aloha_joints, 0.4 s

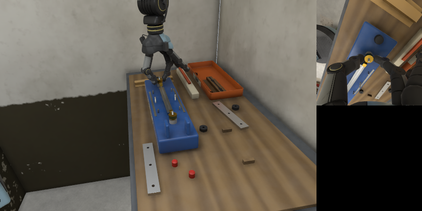R joints -10 40 0 95 0 45 18, 755 119 103, 1 0 -100, 99 -15 1, 23, tips 0 -25 176, 30 124 157, 0 21 178, -30 121 160. Torso joints 498. Camera 197 -489 455, 57 65 -50, 72 -69 -7
[-0.174, 0.705, -0.006, 1.655, 0.000, 0.782, 0.320, 0.15, 0.000, -0.025, 0.176, 0.030, 0.124, 0.157, 0.000, 0.021, 0.178, -0.030, 0.121, 0.160, 0.498]

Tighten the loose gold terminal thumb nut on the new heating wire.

[-0.224, 0.706, -0.075, 1.655, 0.062, 0.783, 0.537, 0.03, 0.000, -0.007, 0.169, 0.030, 0.112, 0.167, 0.000, -0.005, 0.167, -0.030, 0.111, 0.168, 0.498]
